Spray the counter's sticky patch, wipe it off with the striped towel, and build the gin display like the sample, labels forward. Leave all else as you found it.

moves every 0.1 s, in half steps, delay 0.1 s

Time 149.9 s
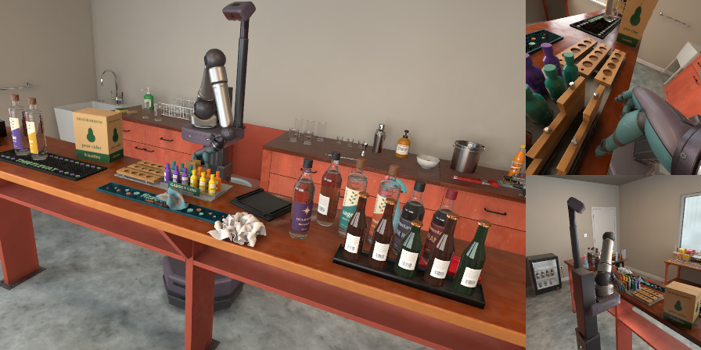C521 R434667672487594469408500540068t515490624i515603625m506544574r490540566l479539560e446537703

R489516485
R489508482
R489502482
R491500481
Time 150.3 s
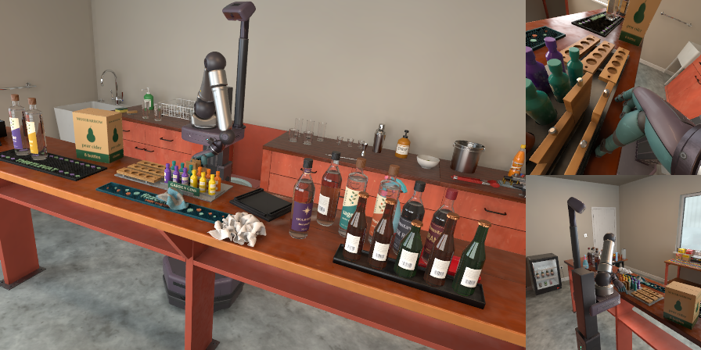C521 R432669669487594469408500540068t515490624i515603625m506544574r490540566l479539560e446539701

R491500481
R490498480
R489500477
R486500475t504500500
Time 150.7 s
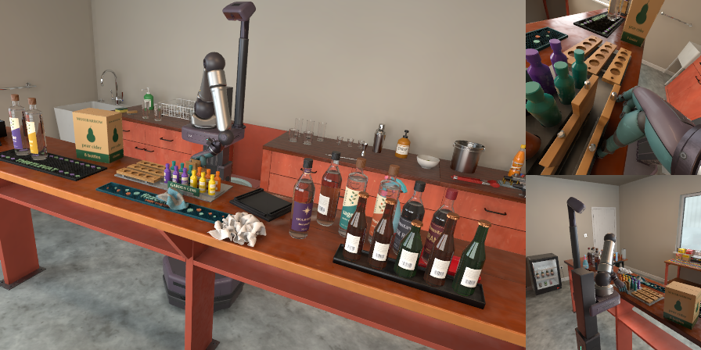C521 R431669667487594469408500540068t512490623i513603624m506544574r490540566l479539560e445540700

R486500475t505500500i503500500
R486500475t506500500
R488500476i504500500
R488500476t508500501
